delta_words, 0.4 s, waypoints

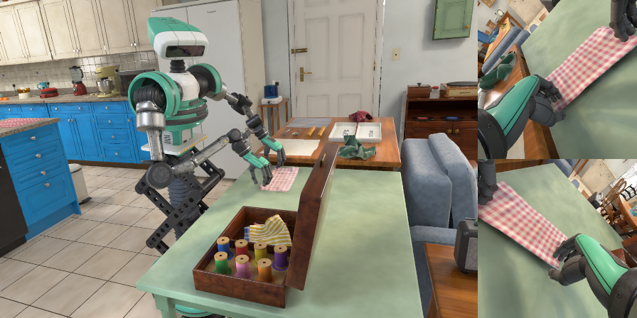R 45 535 1277, -4 100 0, 95 4 -30, 26, tips 15 26 125, 21 67 126, 4 67 125, -13 67 121, -28 70 110. L 118 536 1468, -4 100 3, -87 -5 49, 25, tips 15 -27 124, 21 -67 125, 4 -67 125, -13 -67 122, -27 -69 109. Base. Camera 564, -3 32 95, 100 9 0

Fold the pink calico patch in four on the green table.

R left 16 up 42 away 7 tipaway 5 ccw 4 tipleft 11t500500500i500500500m500500500r500501500l500500500 L left 19 up 41 away 6 tipaway 4 cw 2 tipleft 13 open 1t500500501i500500500m500501500r500500500 B500500500
